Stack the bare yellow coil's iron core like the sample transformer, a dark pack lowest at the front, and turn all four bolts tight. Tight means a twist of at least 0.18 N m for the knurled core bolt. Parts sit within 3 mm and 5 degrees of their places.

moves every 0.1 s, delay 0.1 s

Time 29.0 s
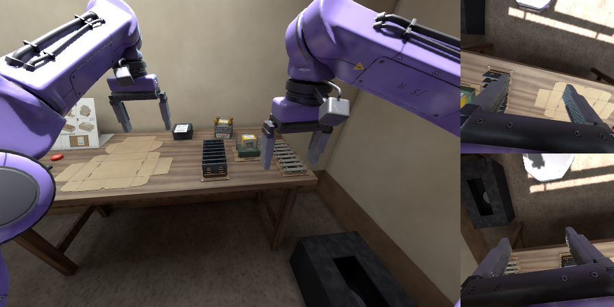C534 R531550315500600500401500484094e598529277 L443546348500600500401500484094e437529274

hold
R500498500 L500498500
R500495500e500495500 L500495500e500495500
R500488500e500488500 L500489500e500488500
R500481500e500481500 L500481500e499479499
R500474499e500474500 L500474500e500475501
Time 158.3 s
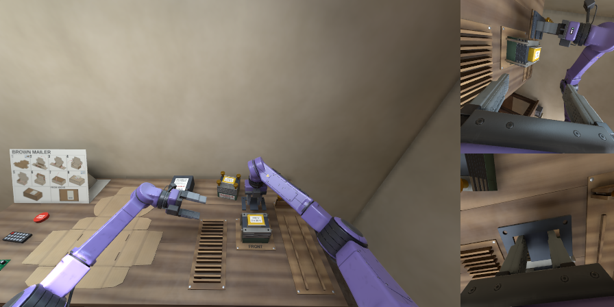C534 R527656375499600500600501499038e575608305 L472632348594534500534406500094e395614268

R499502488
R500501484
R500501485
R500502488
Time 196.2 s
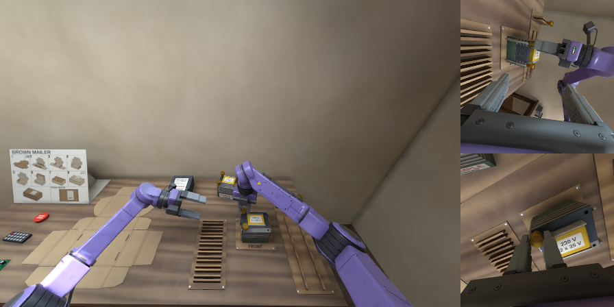C534 R515651360501600499596499472024e575612304 L472632348594534500534406500094e395614268

hold
hold
hold
R500501500500500500516
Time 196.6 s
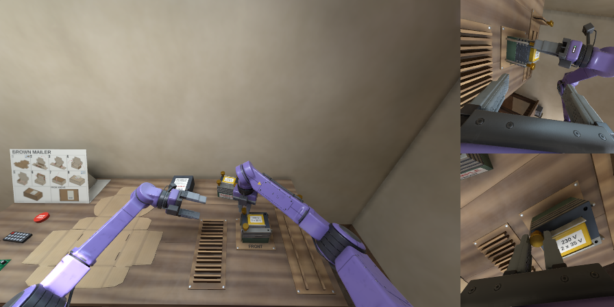C534 R515651359501600499595499468024e575612304 L472632348594534500534406500094e395614268

hold
hold
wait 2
R500496500
R500492500500499500500
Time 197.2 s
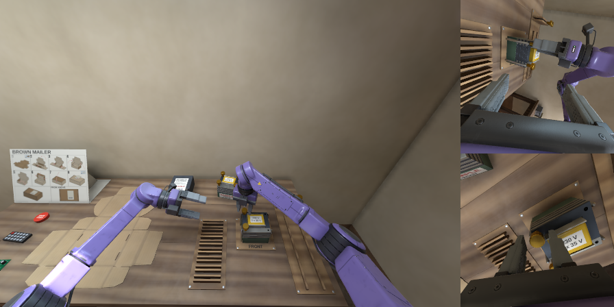C534 R515651359501600499595499468040e575612304 L472632348594534500534406500094e395614268

R502482501500487500500
R506474502500471500500
R523475508500457500500
R544482516500450500500
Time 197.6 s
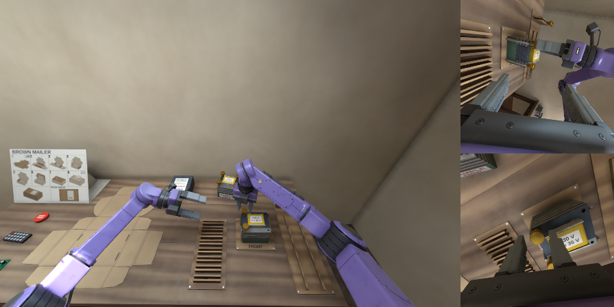C534 R516646360501600499598499482040e577608305 L472632348594534500534406500094e395614268

R563492523500448501500
R574498527499448501500
R579501529499448501500
R579502529500448500500
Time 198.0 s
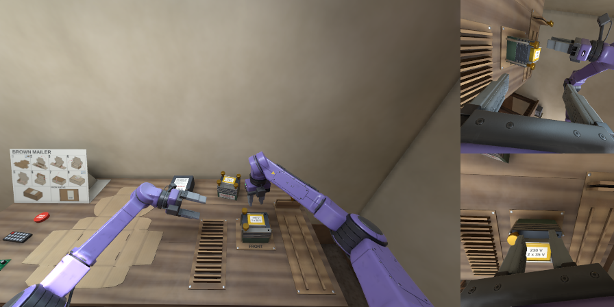C534 R530643365501600499596499528040e586602305 L472632348594534500534406500094e395614268

R579502529500448500500e528483490
R579503529500448500500e522486491
R578505529500448501500
R574510529500447501500
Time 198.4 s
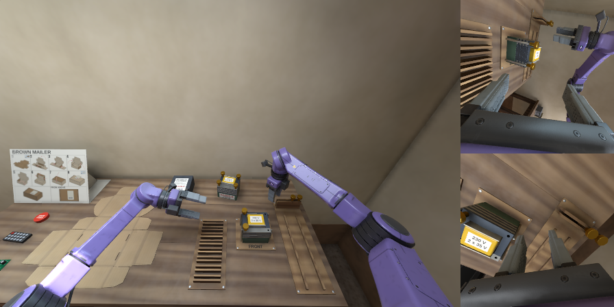C534 R553644374501600499569500573040e595597302 L472632348594534500534406500094e395614268

R565514528501450501500
R552517525501455500500
R537515520501465500500
R524512514501474499500
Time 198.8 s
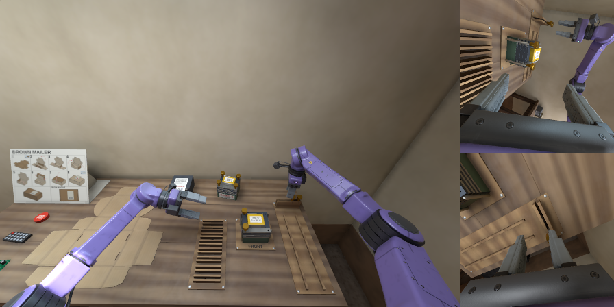C534 R575648383500600499519501598040e596593302 L472632348594535500535406500094e395614268

R513508508
R507504504
R502502501500497500500
hold
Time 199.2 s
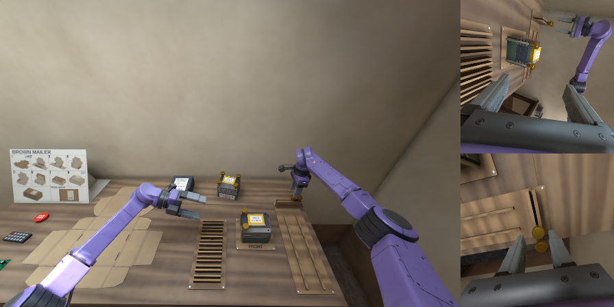C534 R580651386500600500502500600040e594593303 L472632348594534500534406500094e395614268

R500500500500499500500
hold
hold
R500509501
R500518501
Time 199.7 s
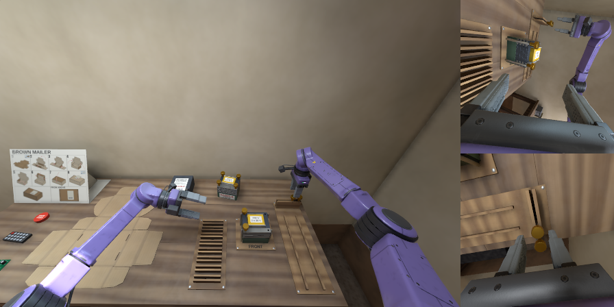C534 R580651386500600500500500600040e594593303 L472632348594534500534406500094e395614268

R500525501
R500524500
R500518500
hold
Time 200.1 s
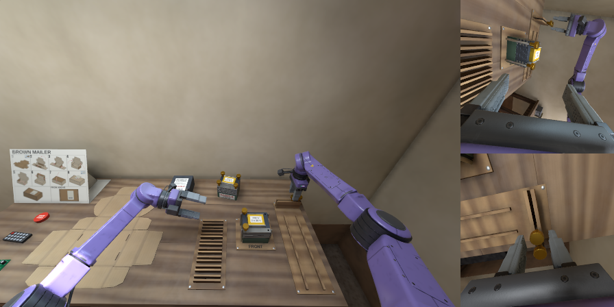C534 R580657386500600500500500600040e593595303 L472632348594534500534406500094e395614268

hold
R500501499500500500460
hold
hold
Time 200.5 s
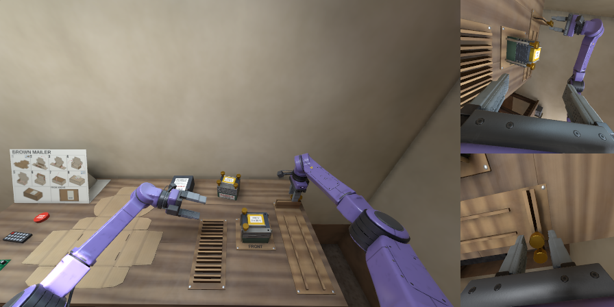C534 R580659386500600500500500600025e592596304 L472632348594534500534406500094e395614268

R500500500
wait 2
R500482500500497500500
R499463499500493500500
R494441497500487500500e512477498
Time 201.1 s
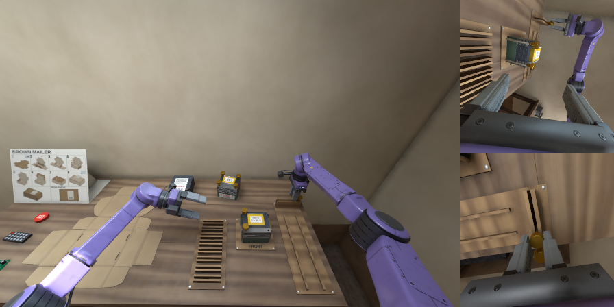C534 R580656386500600500498500600024e593595303 L472632348594534500534406500094e395614268

R487430491500481500500e515474496
R472433481500474500500
R458444471500468500500
R445461463499464500500
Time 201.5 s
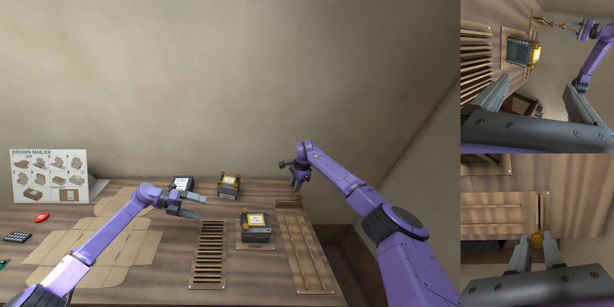C534 R574637382500600501476499597024e598588302 L472632348594534500534406500094e395614268

R437476458499462500500
R433488456499462500500
R432496455499462500500e500502500
R437500459499465500500
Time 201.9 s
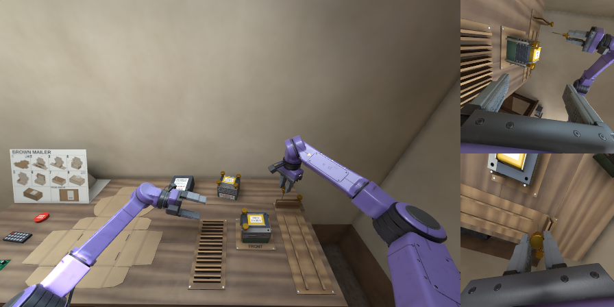C534 R555631370501600501441500581024e601585300 L472632348594534500534406500094e395614268

R445502463499469501500
R458501472499477501500
R471501480499484501500
R483500489
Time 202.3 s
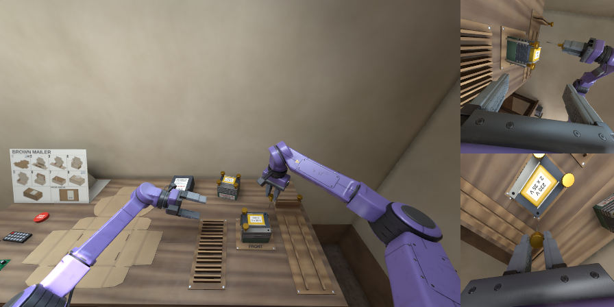C534 R541631361500600500421500562024e600586301 L472632348594534500534406500094e395614268

hold
R496500498500498500500
hold
hold
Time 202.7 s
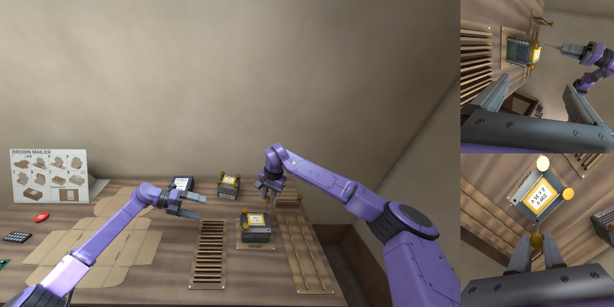C534 R539631360500600500419500559024e599586301 L472632348594534500534406500094e395614268

hold
R500507499499500500500
R501514499
R501519499
R501521500
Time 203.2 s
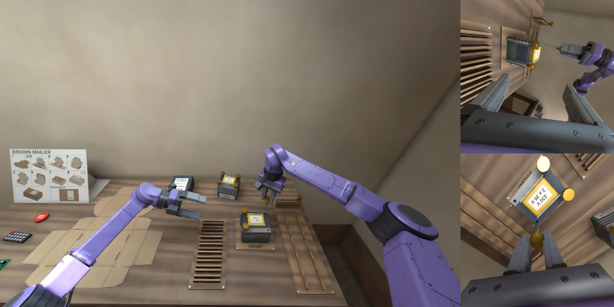C534 R539633359500600499419500558024e599587302 L472632348594534500534406500094e395614268

R500523500
R500526500
R500530500
R500532499e498517498
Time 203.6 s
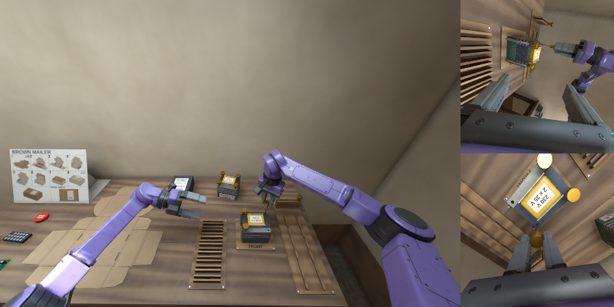C534 R539640359500600499419501558024e599590301 L472632348594534500534406500094e395614268

R500528500
R500522500
R500515500
R500509499500504500500
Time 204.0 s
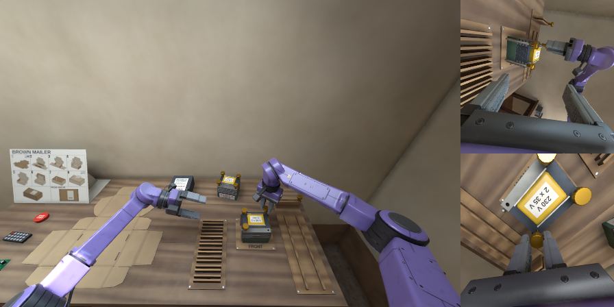C534 R539649359500600499419501558024e598594300 L472632348594535500535406500094e395614268

R500505499500522499500
R500502500500544499500
R500502500500563499500e497513498
R500502500500569499500
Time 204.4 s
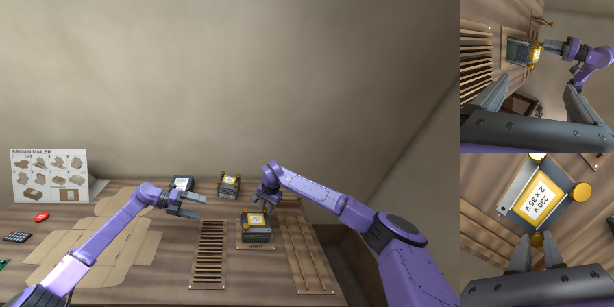C534 R539650359500600499429501570024e598595300 L472632348594534500534406500094e396614268

R500502500500554499500
R501502499500534500500
hold
hold
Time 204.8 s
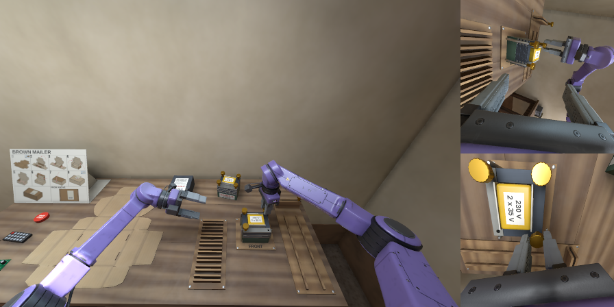C534 R539650360500600499482501598024e597599300 L472632348594534500534406500094e395614268

hold
hold
R500500500
hold
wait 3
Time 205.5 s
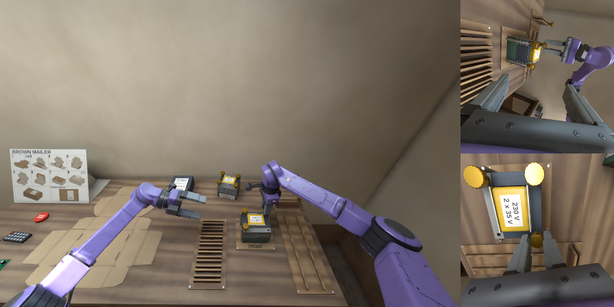C534 R539650360500600499486501599024e597599300 L472632348594534500534406500094e395614268

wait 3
R500500500500500500510
R500500500500500500504
hold
R499501501
R497503503
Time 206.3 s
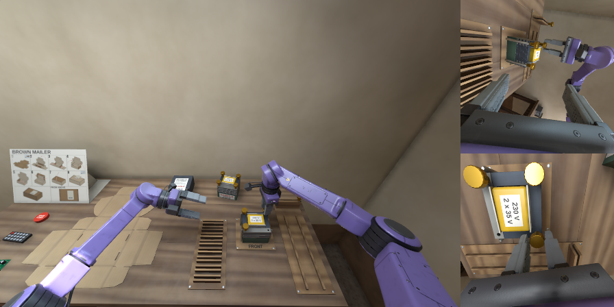C534 R539650360500600499486501599028e597599300 L472632348594534500534406500094e395614268

R491503504
R483503502
R481502498
R486501491
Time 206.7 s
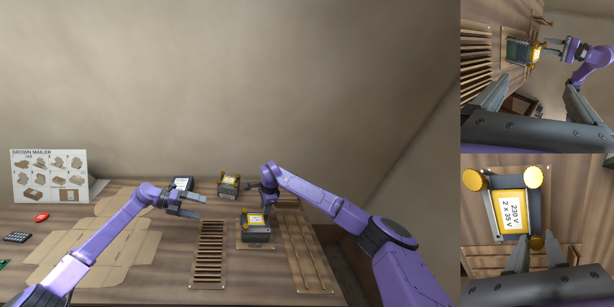C534 R537651360500600499486501599030e595599301 L472632348594535500535406500094e395614268

R505501491
R531500495
R540499504500500500500
R534499511
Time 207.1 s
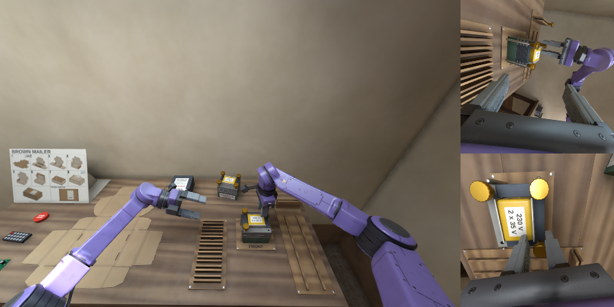C534 R536651358500600500485500599030e597599300 L472632348594534500534406500094e396614267

R506499509
R474500504e478504513
R460500496e477507512
R466500489
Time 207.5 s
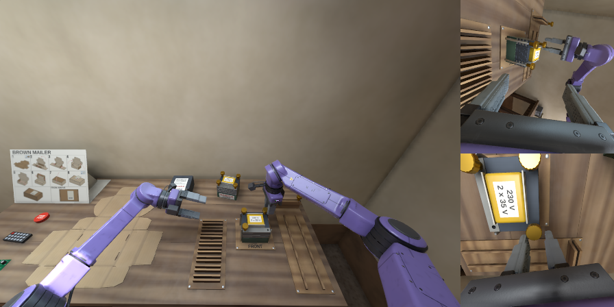C534 R541651361500600499486501599029e597598300 L472632348594535500535406500094e394614268

R494500490
R527500495
R540500503
R534500510
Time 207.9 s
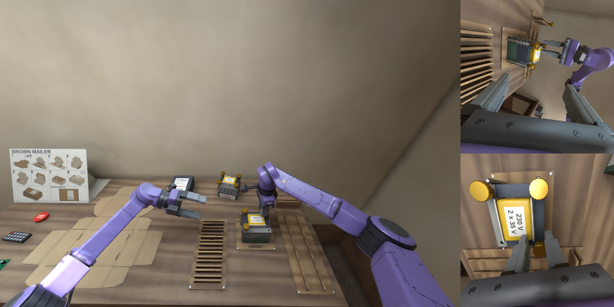C534 R537651358501600499485501599030e597599300 L472632348594534500534406500094e396614268

R506500509
R474500504
R461500496e477505513
R467500489e487506506
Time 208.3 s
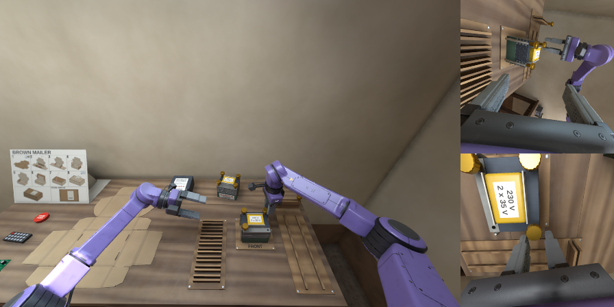C534 R541651361500600499486501599030e597598300 L472632348594535500535406500094e395614268

R494499490e504504496
R527500495e521499487
R539500503e521496488
R534500511e511495495
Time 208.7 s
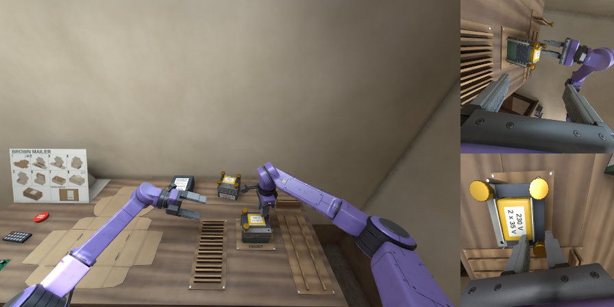C534 R537651358501600499485501599030e597600300 L472632348594534500534406500094e396614267

R506500509e494498505
R474500504e479502513
R460500496e478505512
R467499489
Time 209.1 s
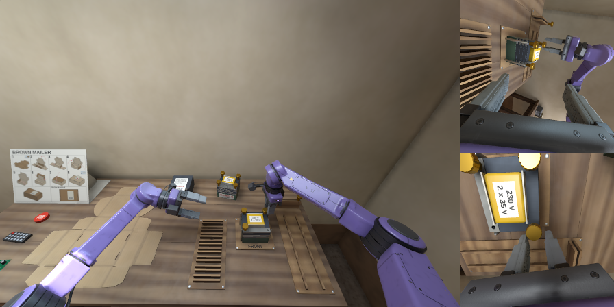C534 R541651361500600499486501599030e597599300 L472632348594535500535406500094e395614268

R494499490
R527500495
R539500503
R534500511
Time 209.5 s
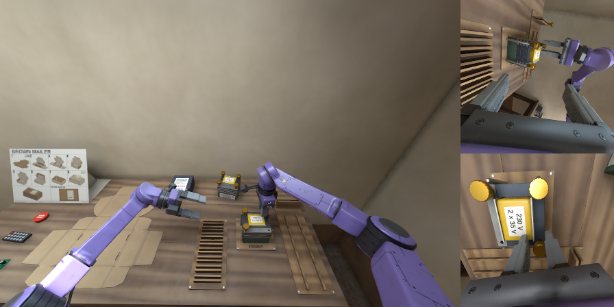C534 R538651358501600499485501599030e599599299 L472632348594534500534406500094e396614267

R506500509
R473500505
R460500496e477505513
R467500489e487507506
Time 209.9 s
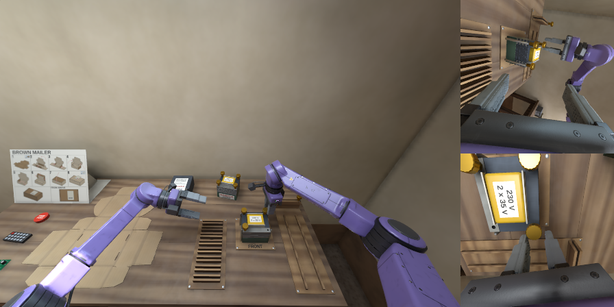C534 R539651361500600499485501599030e595599301 L472632348594535500535406500094e395614268

R495499490
R527500495
R540500503
R533500510
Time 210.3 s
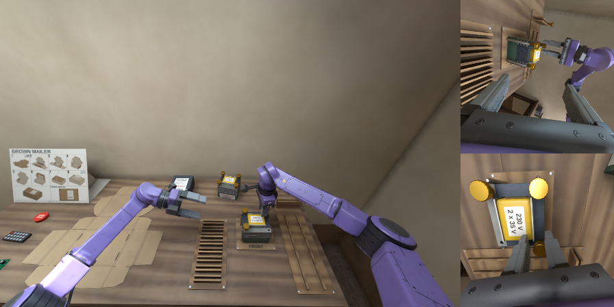C534 R537651358501600499485501599030e597599300 L472632348594534500534406500094e396614267

R505500509
R473499504
R460500496
R467500489e487506506
